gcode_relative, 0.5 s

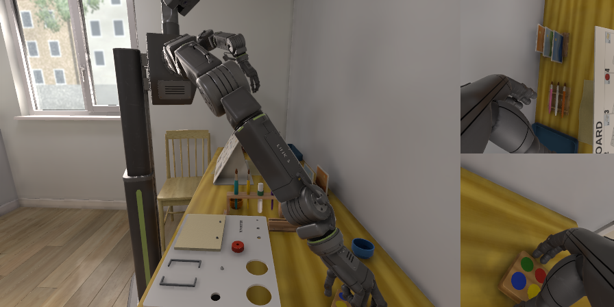R 313 -720 22, 0 0 -100, 58 -81 0, 62, tips 13 2 105, 20 76 105, 5 76 105, -8 34 55, -18 32 50. L 403 101 440, 6 47 -88, -56 74 36, 81, tips 13 10 103, 18 -89 104, 3 -90 105, -11 -90 102, -24 -88 86. Base. Camera -5 -990 406, 28 93 -25, 96 -29 0

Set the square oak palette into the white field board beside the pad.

T1 G91 G1 X0.0 Y-0.6 Z-0.6 A0.0 B0.0 C0.0 S35.2
T1 M100 (thumb) 1.2 18.4 -1.0
T1 M100 (index) -1.1 -12.0 -0.5
T1 M100 (middle) -0.1 -10.9 -0.8
T1 M100 (ring) 0.0 0.1 -2.9
T1 M100 (little) -0.2 0.0 -2.1
